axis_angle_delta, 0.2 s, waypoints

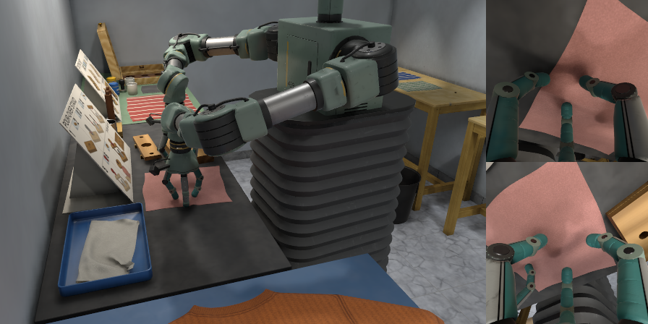R 395 -232 75, 0 2 -100, -94 -35 -1, 61, tips 0 -39 147, 33 19 147, -33 19 146. L 420 -87 16, 0 -1 -100, 77 -64 1, 48, tips 0 28 147, 31 -18 147, -28 -17 147. Base. Camera 653 942 607, -34 -84 -42, -92 38 -1

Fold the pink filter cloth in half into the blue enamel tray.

right position: 0.0 0.0 0.0; gripper: 6.1; thumb: 0.0 0.1 0.0; index: 0.0 0.0 0.0; middle: 0.0 0.0 0.0
left position: -0.1 -0.4 -0.2; rotation: -0.97 -0.19 -0.18 0.3; gripper: 3.8; thumb: 0.0 -0.5 0.0; index: -0.4 0.2 0.0; middle: 0.4 0.3 0.0
base: 0.0 0.0 0.0
